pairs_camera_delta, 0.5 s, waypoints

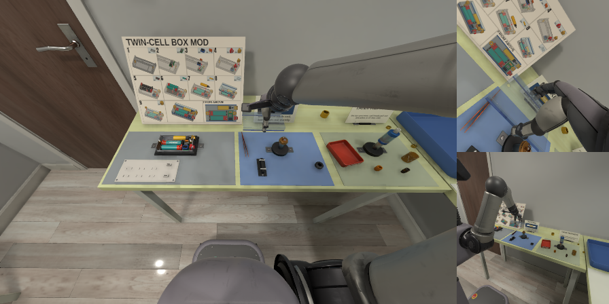R 109 -103 480, 0 57 82, 1 -82 57, 65, tips 13 0 105, 20 78 105, 5 78 105, -8 36 47. Base. Camera 457, 0 -58 -82

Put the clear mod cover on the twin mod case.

position x=+0 y=+0 z=+0 grip=-14 thumb thumb_x=+1 thumb_y=+13 thumb_z=+1 index index_x=-1 index_y=-7 index_z=+0 middle middle_x=+0 middle_y=-6 middle_z=+0 ring ring_x=+0 ring_y=+0 ring_z=+0 | base forward=-43 left=+135 turn_left=+0.0
